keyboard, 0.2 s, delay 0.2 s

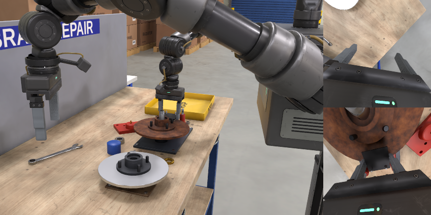R 45 461 1315, 0 100 0, -95 0 32, 63. L -247 273 700, 0 100 0, 7 0 -100, 110. Base. Camera 544, 1 31 95, 100 -3 0

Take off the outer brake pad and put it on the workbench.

R> a1 r23 w1 x10
